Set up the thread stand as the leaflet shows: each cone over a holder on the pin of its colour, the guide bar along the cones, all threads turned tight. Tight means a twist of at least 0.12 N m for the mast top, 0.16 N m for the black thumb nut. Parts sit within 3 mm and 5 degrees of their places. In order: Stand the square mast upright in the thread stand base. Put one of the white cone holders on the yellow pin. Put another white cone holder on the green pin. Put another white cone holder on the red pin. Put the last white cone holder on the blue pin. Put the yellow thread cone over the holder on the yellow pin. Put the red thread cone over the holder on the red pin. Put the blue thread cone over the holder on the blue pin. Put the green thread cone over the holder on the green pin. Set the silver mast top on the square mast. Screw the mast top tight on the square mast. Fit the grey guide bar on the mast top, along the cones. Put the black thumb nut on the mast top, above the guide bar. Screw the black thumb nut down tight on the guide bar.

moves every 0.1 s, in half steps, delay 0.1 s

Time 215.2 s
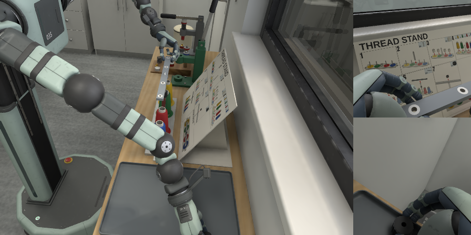C539 R529665326551586496503493400023t512523604i520558605m505560606r492534552e450584369 L497612478495571429400500507021t513478604i520444605m505444605r492466555e436537557

R496446510500486500500t502516496i499492499m500490497 Li500499501
R489424524500478500500t502517495i499492498r500501498
R481412546500468498500t502518494i499491498m500489496
R477410566500460500500t503519494i499490497m499488496 Li500500499
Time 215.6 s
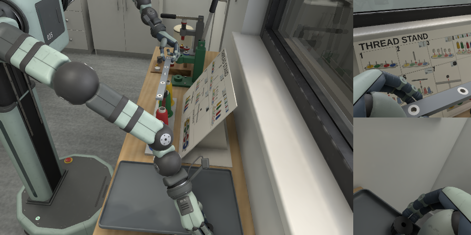C539 R528656329551586501512494401023t512523604i520558605m505560606r492534549e449570360 L497612477495571430400500507021t512478604i520443606m506444605r492466556e436537557

R474416579500450500500t502516494i499491497m499489496r500501499 L498498502r500500499
R472426587500442500500t501506498i500495499r500501499
R472436585500436500500t498486506i501506503m501505504r500498507e449442459
R483462554500458500500m501506504e467474473
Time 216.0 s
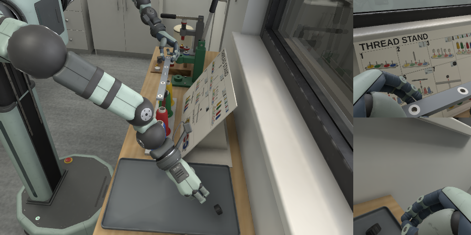C539 R523638346548586518546493412000t514540599i519548603m505547601r492536548e440550349 L497612478495571429400500507021t512478604i520443605m506443605r492466555e436537557

R494488520500484500500t499496503i500501501m500501502r500499505e490496492
Rt500495501i500499500m500500501r500500503e502502502
hold
R498498500t500496501r500500501
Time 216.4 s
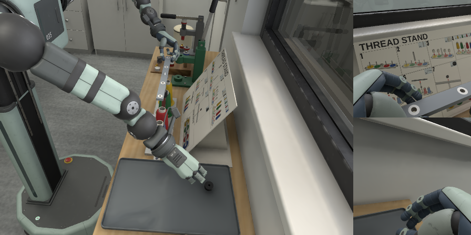C539 R521633353543586527562493422007t513531604i520551605m505551605r492534554e435546345 L497612477495571430400500507021t512478604i520443605m506443605r492466555e436537557

Rm500501500
hold
hold
R506510508498498502500i500501500
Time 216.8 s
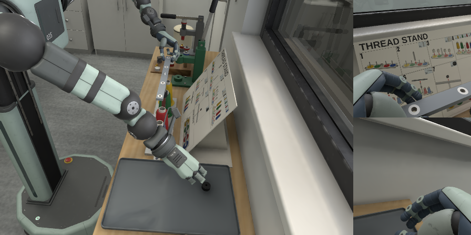C539 R521633353543586527562493422012t513527605i520551605m505552605r492534555e435546345 L497612478495571430400500507021t512478604i520443605m506443605r492466555e436537557

R514522518494494508500t500496500i500505500m500504500
R527540535488484520500t500493500i500508500m500507500
R537554545479474528500t500490500i500510500m500510500
R539562547475470531500t500489500i500511500m500511500
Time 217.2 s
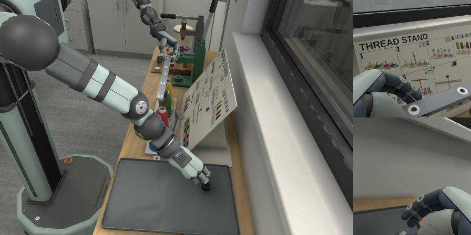C539 R524638356535590525567494426018t513524605i520555605m505555605r492534555e441548351 L497611477495571430400500507021t512478604i520443605m506443605r492466555e436537557

R533562541477474530500
R519548528486482520500i500504500
R508532514494492510500
R500514504498498504500
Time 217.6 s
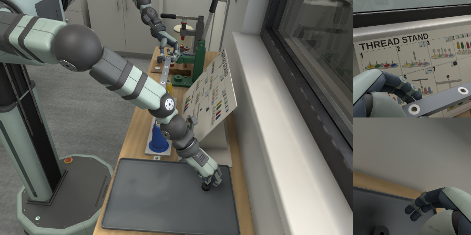C539 R531651365512598515580499440039t513514605i520565605m505565605r492534555e453557366 L497612478495571429400500507021t512478604i520443605m506443605r492466555e436537557

hold
hold
R498500498
hold
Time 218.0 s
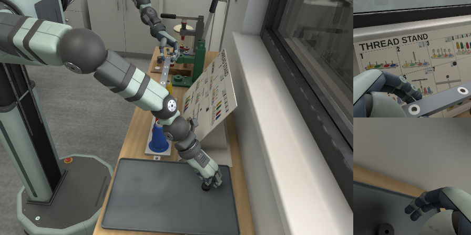C539 R531653365510598514581500441039t512513605i520565605m505566605r492534555e454558368 L497612478495571429400500507021t512478604i520443605m506443605r492466555e436537557

R498500500
R498510500
R500526502
R504542502
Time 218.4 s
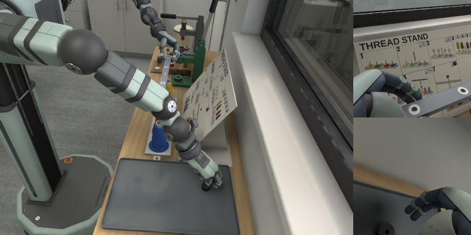C539 R532654365510598514581500441039t512513605i520565605m505566605r492534555e454559369 L497612478495571429400500507021t512478604i520443605m506443605r492466555e436537557

R506550504t500503500i500499500m500498500
R504540506t500507500i500495500m500494500
R500524504t500510500i500492500m500491500
R498510502t500505500i500489500m500492500
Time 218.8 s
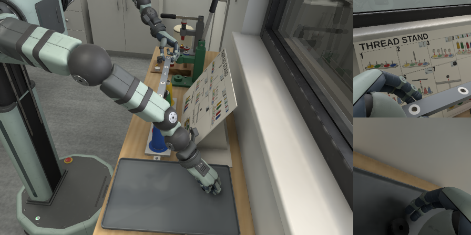C539 R533664366510598514581500441036t513515605i520564605m505564605r492534555e455569372 L497612478495571429400500507021t512478604i520443605m506443605r492466555e436537557

Rt500504500i500496500
Rt500499500i500495500m500495500
Rt501508498i500499499m500497499
Rt501516495i499494498m500494497r500500498
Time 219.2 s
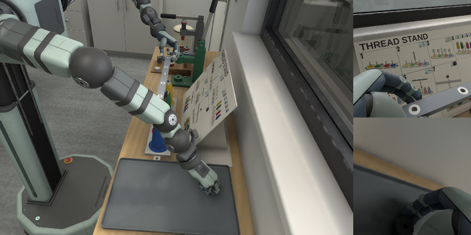C539 R533665366511598514581500441024t512520605i520557605m505557606r492534555e455570373 L497612478495571429400500507021t512478604i520443605m506443605r492466555e436537557

Rt502523492i499492497m500492496
Rt501518495i499493498m500493497r500500497
Rt501513496m500494498
Rt501513497r500500498
